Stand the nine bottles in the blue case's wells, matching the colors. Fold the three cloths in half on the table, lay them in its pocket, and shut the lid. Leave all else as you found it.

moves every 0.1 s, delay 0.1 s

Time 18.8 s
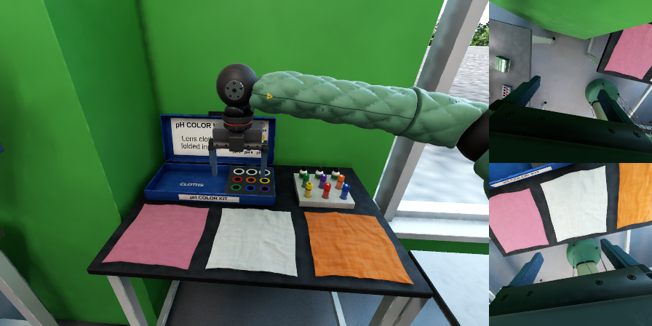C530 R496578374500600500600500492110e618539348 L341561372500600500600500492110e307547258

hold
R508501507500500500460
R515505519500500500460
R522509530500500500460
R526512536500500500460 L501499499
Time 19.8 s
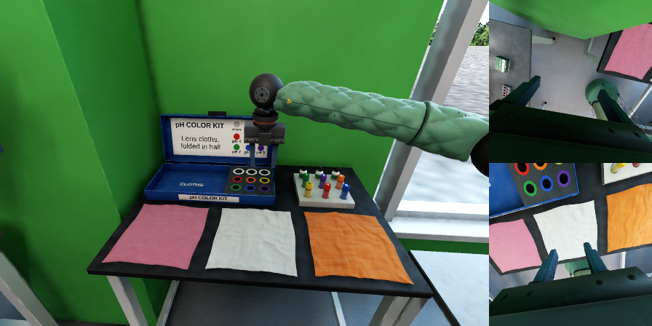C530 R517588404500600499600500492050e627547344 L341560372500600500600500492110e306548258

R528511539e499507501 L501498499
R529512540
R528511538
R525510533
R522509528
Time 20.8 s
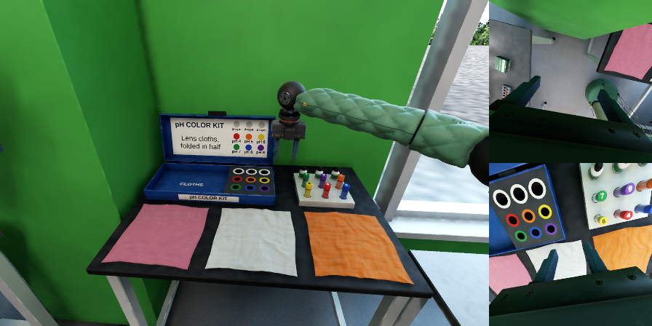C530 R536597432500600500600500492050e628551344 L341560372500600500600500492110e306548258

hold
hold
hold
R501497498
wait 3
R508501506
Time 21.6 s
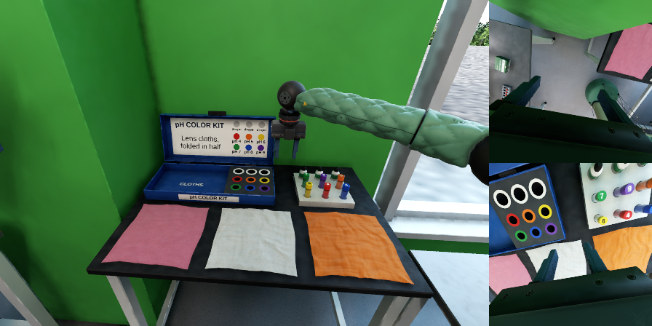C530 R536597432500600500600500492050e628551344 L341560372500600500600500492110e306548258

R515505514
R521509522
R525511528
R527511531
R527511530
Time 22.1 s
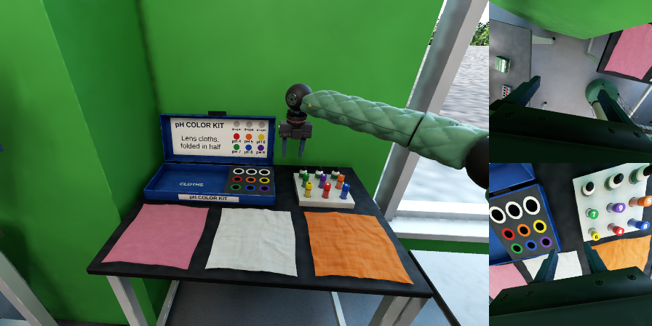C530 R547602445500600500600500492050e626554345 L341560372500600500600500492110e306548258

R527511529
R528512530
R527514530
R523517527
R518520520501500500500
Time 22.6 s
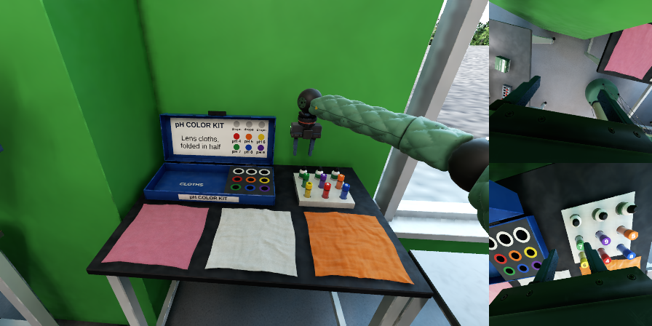C530 R561610461500600499600500492050e620557348 L341560372500600500600500492110e306548258

R512522512
R507519507 L501498498
R504514503
R502507500
hold
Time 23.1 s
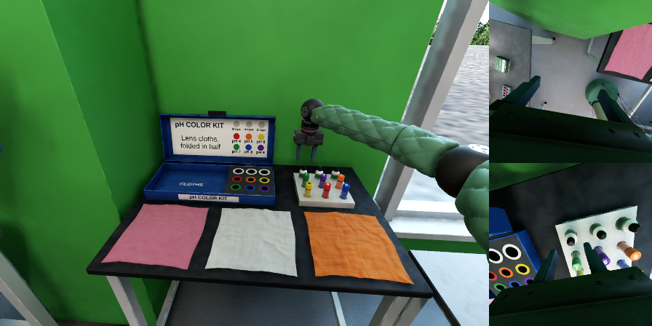C530 R565620465500600500600500492050e618562349 L341560372500600500600500492110e306548258

hold
hold
R501505499
R502512499
R501519499
R501521499
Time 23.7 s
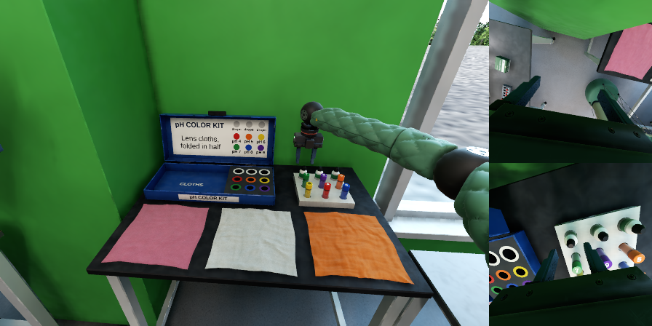C530 R565623466500600500600500492050e617564349 L341560372500600500600500492110e306548258

R501522498
R502518498
R501512499
R501509499
hold
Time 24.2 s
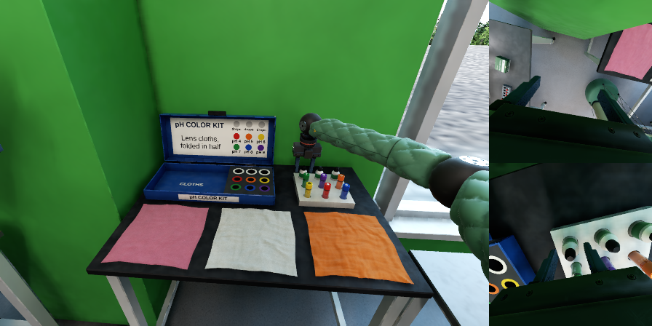C530 R565634466500600500600500492050e617569349 L341560372500600500600500492110e306548258

hold
hold
R501499498500500500497
hold
hold
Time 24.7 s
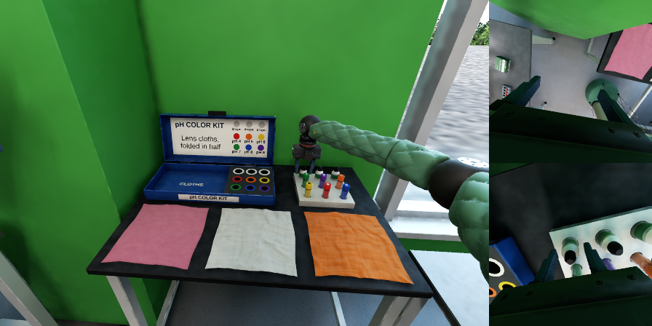C530 R565635465500600500600500492047e617569349 L341560372500600500600500492110e306548258

R500498499500500500497
hold
R501498499500500500497
hold
R501499498500500501497
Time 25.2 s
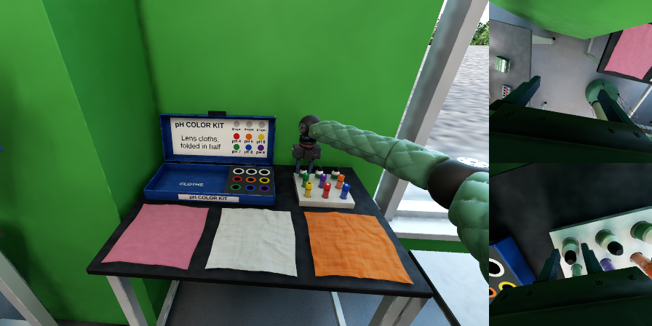C530 R565635466500600500600500492041e617569349 L341560372500600500600500492110e306548258

hold
R501499499501500500497
hold
R501498499500500500497
hold
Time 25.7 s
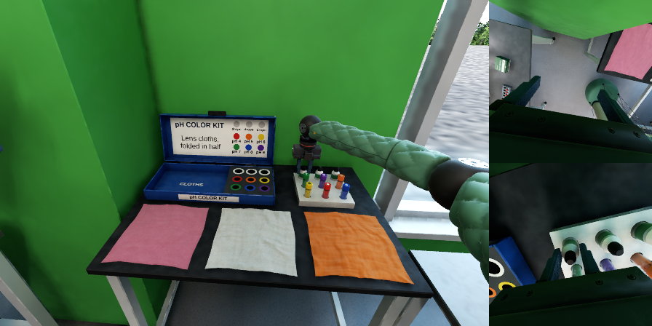C530 R565635466500600500600500492032e617569349 L341560372500600500600500492110e306548258

R500498499500500500497
hold
R501498498500500500497
hold
hold
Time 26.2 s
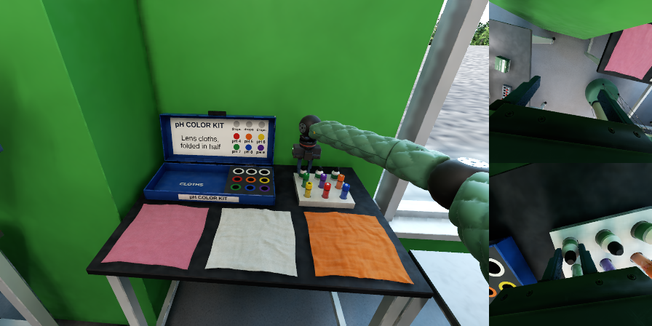C530 R565635465500600500600500492030e617569349 L341560372500600500600500492110e306548258

hold
R501487499
R500474499
R498461499
R494454499
R480461499
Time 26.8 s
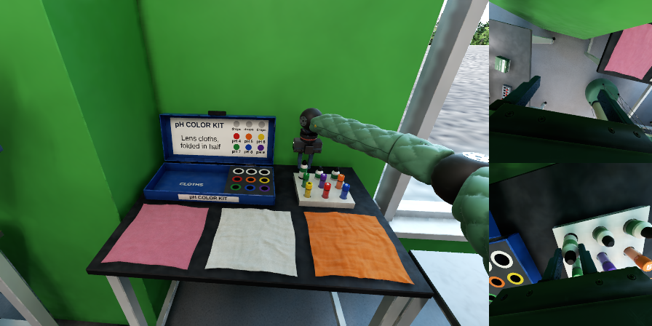C530 R564623465500600500600500492030e617562349 L341560372500600500600500492110e306548257

R465473501
R454487502
R452495502
R450498501
R452498501
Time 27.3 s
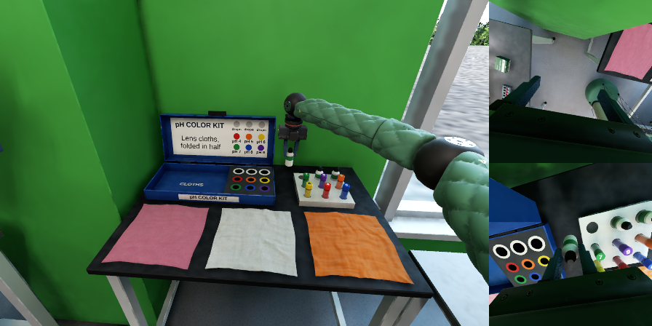C530 R543613467500600500600500492030e602559355 L341561372500600500600500492110e306548258

R452497501
R452497501
R451498501
R451499502
R452498502
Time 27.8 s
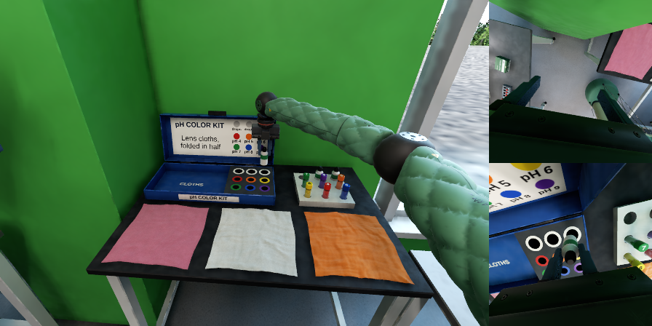C530 R516613468500600500600500492030e581558360 L341560372500600500600500492110e306548258

R453499501
R461505500
R471511499
R485515499
R495514499
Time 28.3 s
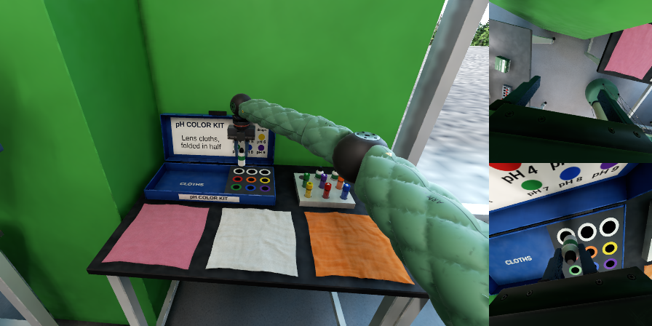C530 R495617470500600500600500492030e563560362 L342560372500600500600500492110e307548258

R501508499
R501502498
hold
hold
hold
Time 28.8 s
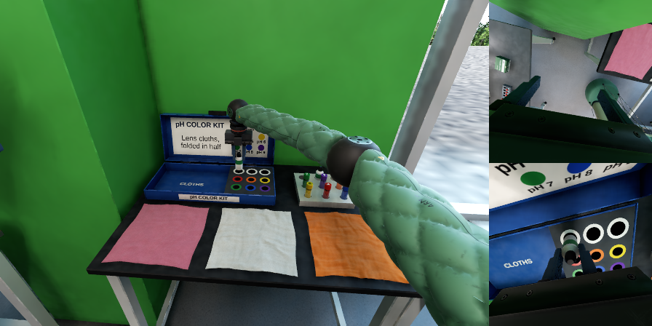C530 R494620470500600500600500492030e563562362 L342560372500600500600500492110e307548258

R501500498
R501503498
R501504498
R501504498
R501503498
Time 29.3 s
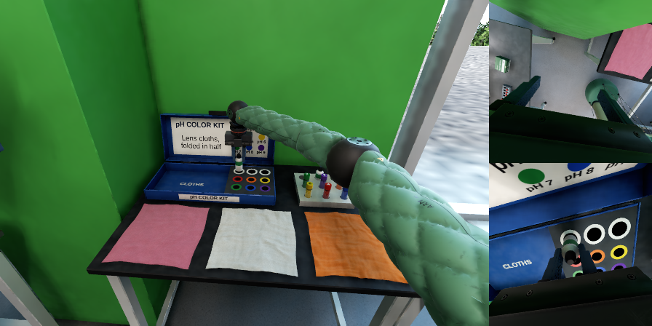C530 R494622470500600500600500492030e563563362 L342560372500600500600500492110e307548258

R501504498
R501504498
R501504498
R501503498
R501504498
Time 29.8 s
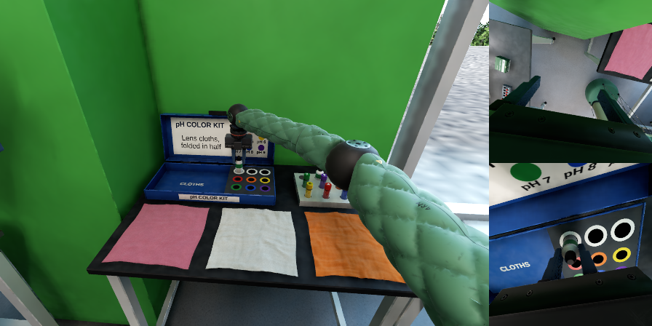C530 R494626470500600500600500492030e562564362 L342560372500600500600500492110e307548258

R501504498
R501504498
R501504498
R501504498
R501504498
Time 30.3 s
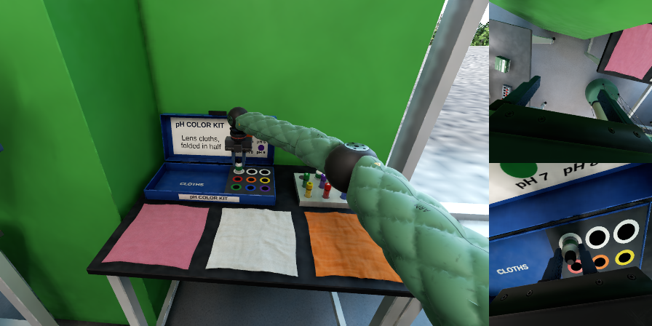C530 R494629470500600500600500492030e562566361 L342560372500600500600500492110e307548258

R501504498
R501503498
R501503499
R501503499
R501504498
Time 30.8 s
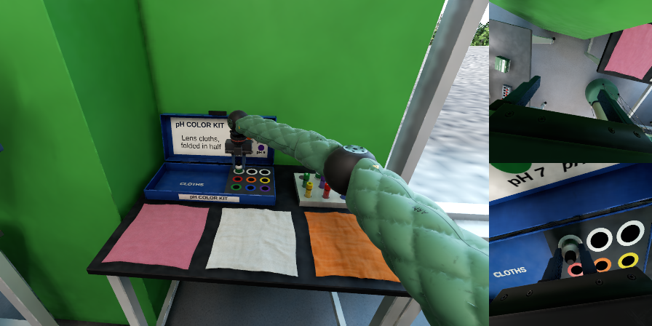C530 R494632470500600500600500492030e561568361 L342560372500600500600500492110e307548258

R501503498
R501498497
R501498498
hold
R501498498
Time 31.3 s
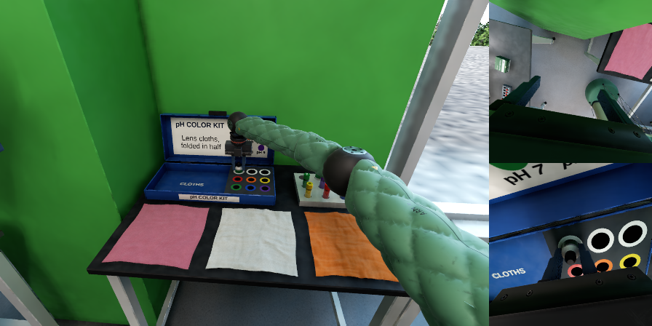C530 R494633470500600500600500492030e561568361 L342560372500600500600500492110e307548258

hold
hold
R501498498500500500514
hold
hold
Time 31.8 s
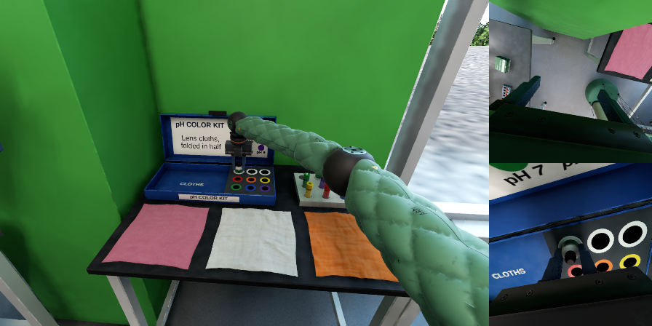C530 R494633470500600500600500492038e561568361 L342560372500600500600500492110e307548258

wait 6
R502498498
hold
hold
hold
R501486498
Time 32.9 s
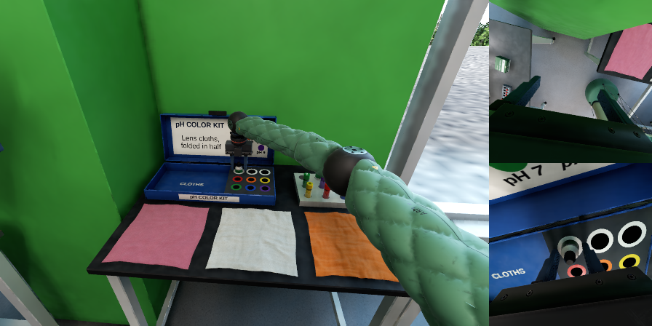C530 R494633470500600500600500492044e562568361 L342560372500600500600500492110e307548258

R501474498
R504462498
R510459497
R525467497
R540483496
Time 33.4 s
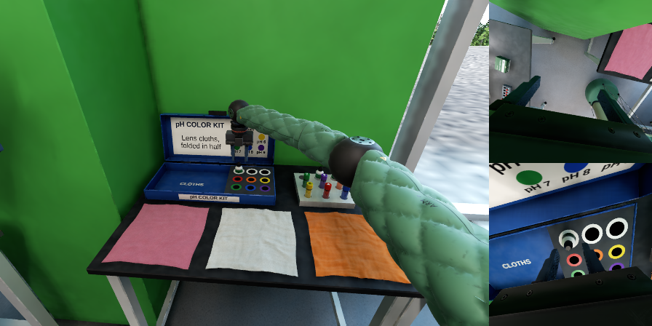C530 R497617470500600500600500492044e569559362 L342560372500600500600500492110e307548258

R548494496
R549497496
R548498495
R547498495
R548498495
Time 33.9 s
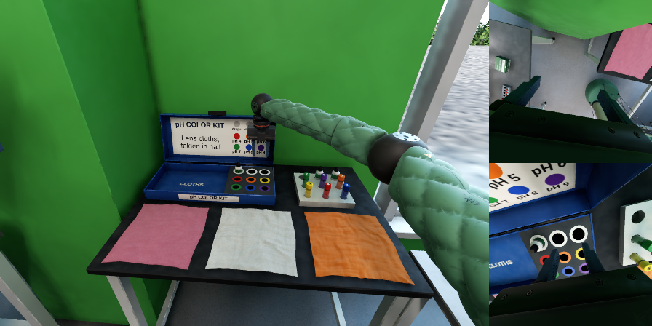C530 R522614468500600500600500492044e591559358 L341560372500600500600500492110e306548257

R549499496
R549499496
R550499496
R549498496
R548498496
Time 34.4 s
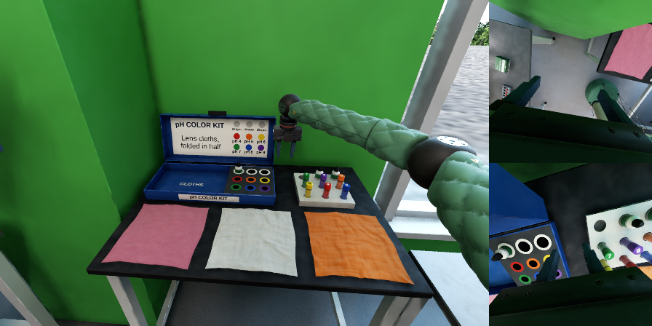C530 R548615466500600500600500492044e610559352 L341560372500600500600500492110e306548258

R548499495
R549499495
R548500496
R547504496
R535518497
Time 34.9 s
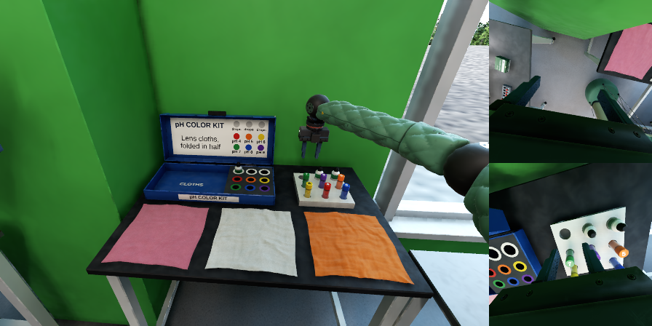C530 R574615464500600500600500492044e624560346 L341560372500600500600500492110e306548258

R522532497
R510537498
R503532499
R500526499
R501517499
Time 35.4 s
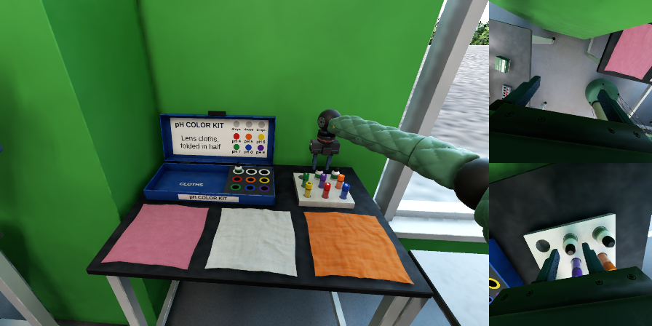C530 R582632464500600500600500492044e626568344 L341560372500600500600500492110e306548258

R501508498
hold
hold
hold
hold
hold
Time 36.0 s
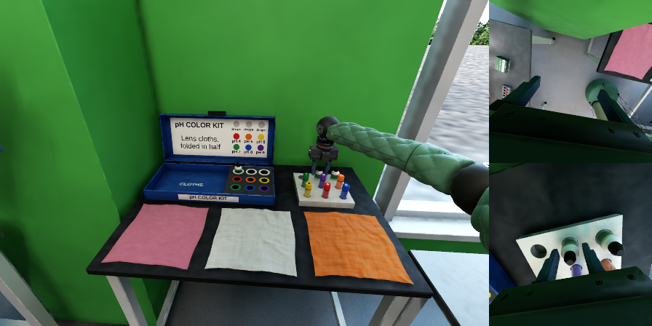C530 R582635464500600500600500492044e626569344 L341560372500600500600500492110e306548258

R500499499
hold
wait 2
R501498499500500500497
hold
hold
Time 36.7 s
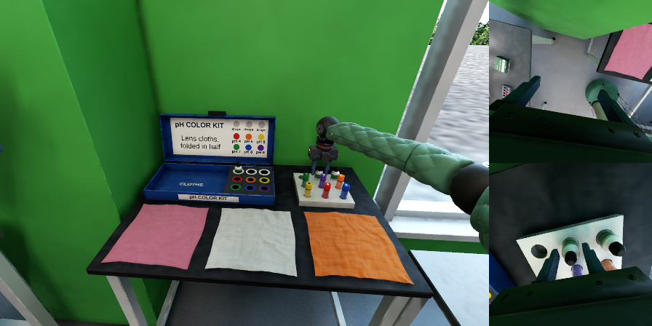C530 R582635464500600500600500492041e626569345 L341560372500600500600500492110e306548258

R501499499500500500497
hold
R501499499501500501497
hold
R501498498500500500497
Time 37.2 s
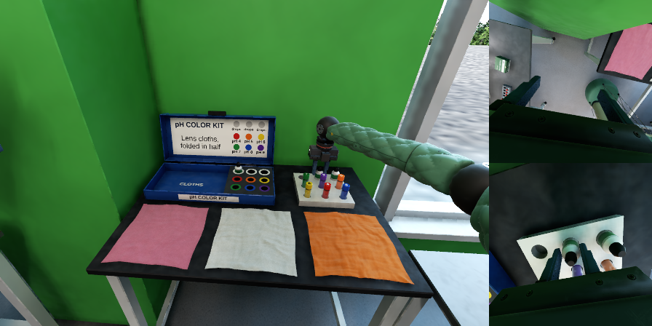C530 R582636464499600500600501492035e626569344 L341560372500600500600500492110e306548258

hold
R500498499500500500497
hold
R501499499500500500497
hold
hold
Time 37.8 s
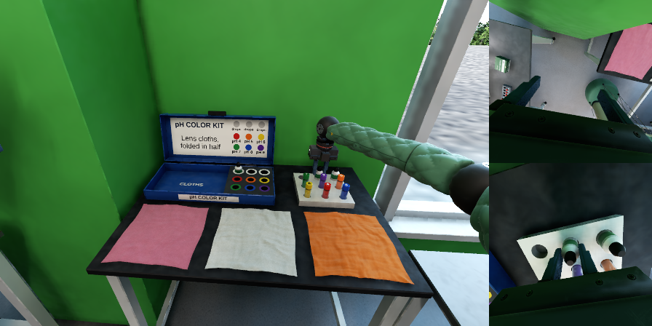C530 R582635464500600500600500492030e626569345 L341560372500600500600500492110e306548258

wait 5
R501500498
hold
hold
hold
R501489499
R501476499
R501462498
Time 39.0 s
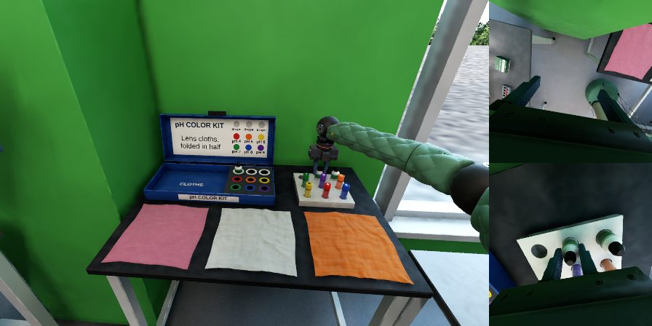C530 R582633464500600500600500492030e626567344 L341560372500600500600500492110e306548258

R500455498
R496451499
R489457499
R474471500
R461488502
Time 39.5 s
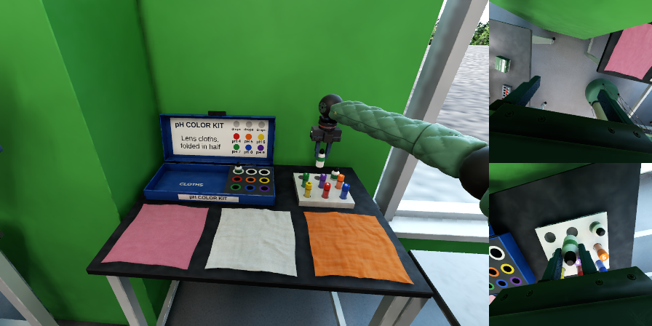C530 R579611464500600500600500492030e624557346 L341560372500600500600500492110e306548258

R454496502
R453498501
R454498501
R454498501
R455498501
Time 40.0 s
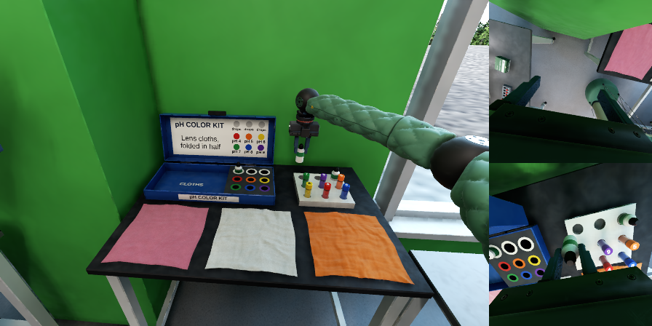C530 R554609466500600500600500492030e610557352 L341560372500600500600500492110e306548258

R454498501
R455499501
R453499501
R455498501
R455498501
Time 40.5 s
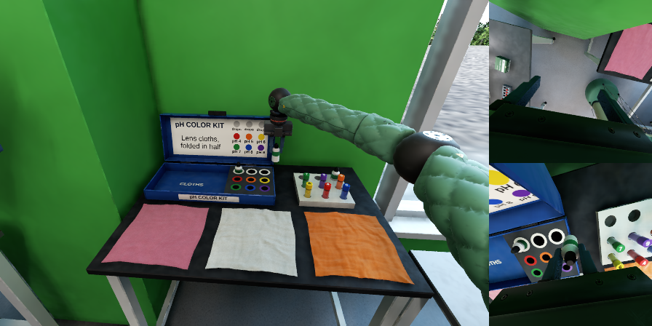C530 R528609467500600500600500492030e592557358 L341560372500600500600500492110e306548258

R456502501
R459509501
R474519500
R490525499
R499523499
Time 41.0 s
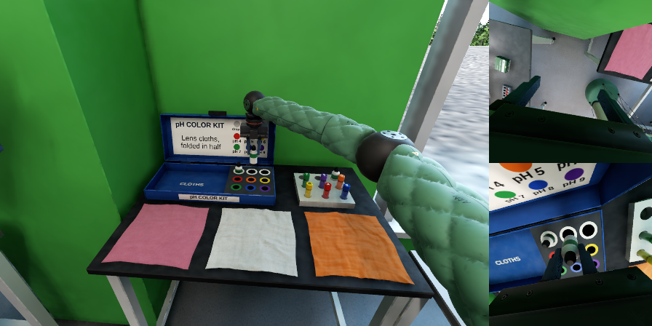C530 R509616468500600500600500492030e578561361 L342561372500600500600500492110e307548258

R501516499
R501508498
R501501498
hold
hold
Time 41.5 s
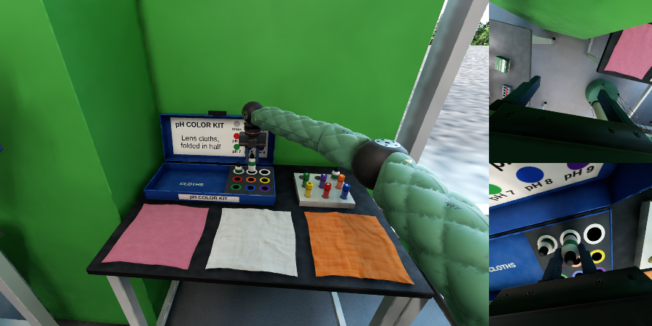C530 R508622468500600500600500492030e577563361 L341560372500600500600500492110e307548257

hold
hold
R501499499
R501501499
R501503498
R501504498
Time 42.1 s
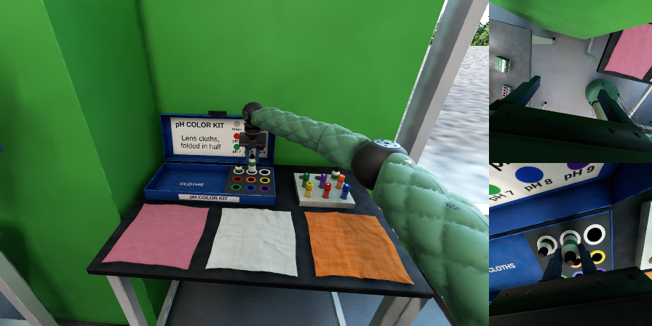C530 R508623469500600500600500492030e577564361 L341560372500600500600500492110e307548258

R501504499
R501504499
R501504498
R501504498
R501504498
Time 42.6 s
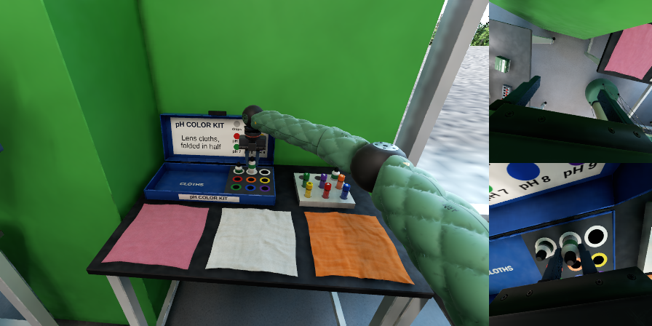C530 R509627469500600500600500492030e577565361 L341560372500600500600500492110e307548258

R501504498
R501504498
R501504499
R501504499
R500503498
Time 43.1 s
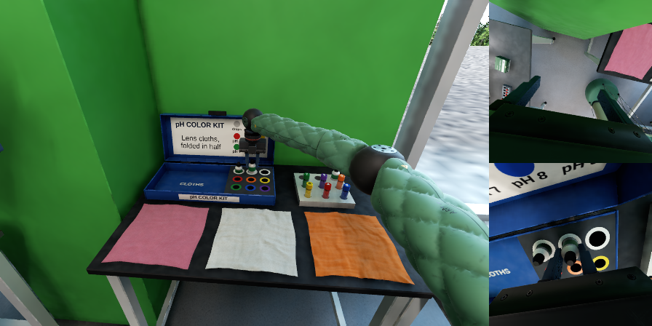C530 R509630469500600500600500492030e577567361 L341560372500600500600500492110e307548258

R500503498
R501503498
R501504499
R501504499
R501503498
